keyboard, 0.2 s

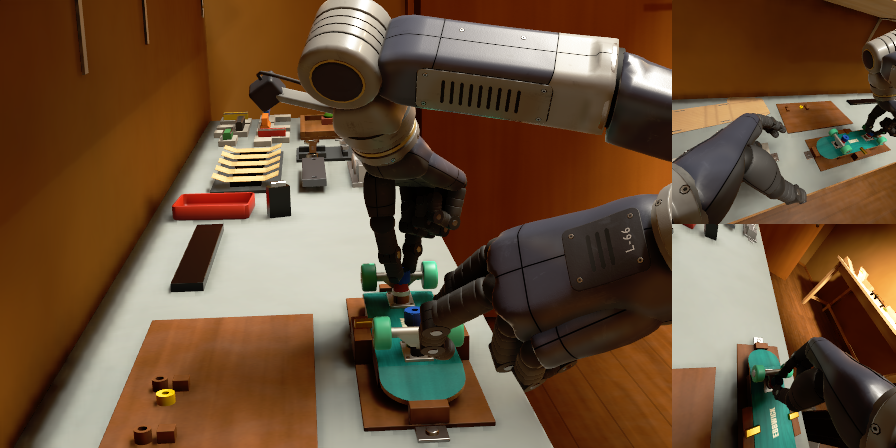R 55 269 866, 0 100 1, 54 0 84, 5, tips 15 32 124, 16 60 125, 7 45 63, -10 42 56, -22 41 51. L 111 211 543, -2 70 71, 100 0 3, 91, tips 15 6 124, 24 -100 125, 6 -101 125, -10 -40 66, -21 -39 59. Base. Camera 331, -1 26 97, 100 3 0

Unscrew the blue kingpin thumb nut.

R> q19 x5 thumb 0 1 0
